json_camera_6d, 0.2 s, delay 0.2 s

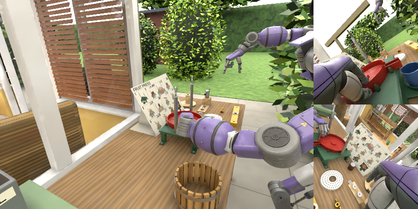R 489 -216 1150, 4 93 37, -100 3 4, 58, tips 15 -4 124, 15 94 126, 6 44 74, -10 40 65. L 159 118 877, 12 60 79, -8 80 -59, 0, tips 17 -40 124, 22 -57 126, 8 -54 126, -12 -56 122. Base. Camera 529, -4 -93 -37
{"right": {"position": [0.489, -0.216, 1.150], "rotation": [-0.031, 0.367, -0.930, -0.999, 0.027, 0.043], "gripper": 0.058, "thumb": [0.015, -0.004, 0.124], "index": [0.015, 0.094, 0.126], "middle": [0.006, 0.044, 0.074], "ring": [-0.010, 0.040, 0.065]}, "left": {"position": [0.159, 0.118, 0.877], "rotation": [0.989, -0.010, -0.149, -0.081, 0.801, -0.594], "gripper": 0.000, "thumb": [0.017, -0.040, 0.124], "index": [0.022, -0.057, 0.126], "middle": [0.008, -0.054, 0.126], "ring": [-0.012, -0.056, 0.122]}, "base": [0.000, 0.000, 0.000]}

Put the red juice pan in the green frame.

{"right": {"position": [0.464, -0.163, 1.155], "rotation": [0.230, 0.345, -0.910, -0.973, 0.111, -0.204], "gripper": 0.033, "thumb": [0.016, 0.014, 0.108], "index": [0.016, 0.079, 0.108], "middle": [0.006, 0.043, 0.075], "ring": [-0.010, 0.040, 0.066]}, "left": {"position": [0.158, 0.107, 0.873], "rotation": [0.989, -0.008, -0.149, -0.082, 0.806, -0.586], "gripper": 0.009, "thumb": [0.016, -0.033, 0.123], "index": [0.021, -0.062, 0.125], "middle": [0.009, -0.061, 0.125], "ring": [-0.012, -0.063, 0.121]}, "base": [0.000, 0.000, 0.000]}
